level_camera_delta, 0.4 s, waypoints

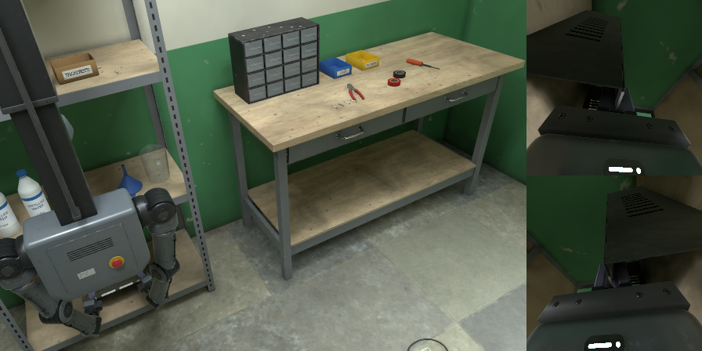R -740 1576 1458, -66 0 75, 0 100 0, 7. L -937 1576 1354, -24 0 97, 0 -100 0, 7. Base. Camera 1781, -4 57 82, 100 7 0

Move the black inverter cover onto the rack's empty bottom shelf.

R499503501498501499540 L500501500499499499541 B500500500
